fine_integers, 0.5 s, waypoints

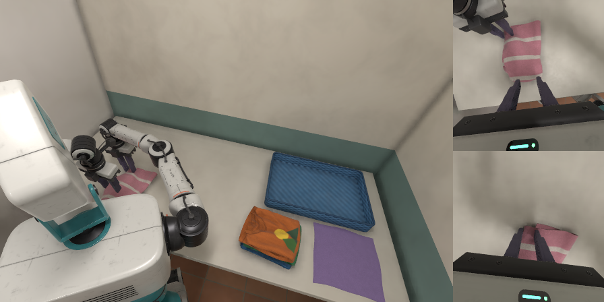R 579 -34 17, -5 -10 -99, -54 -83 11, 31. L 381 13 142, 18 -4 -98, -58 -81 -7, 44. Base. Camera -267 -194 887, 67 -28 -69, -32 -94 7
57865,-3413,1732,29108,-8619,-263,3064,38112,1320,14185,-29610,9569,-2870,4416,0,0,0

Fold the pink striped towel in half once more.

57471,-4150,1544,29105,-8622,-247,1340,38063,1333,14165,-29607,9571,-2861,4416,-53,-2,-1
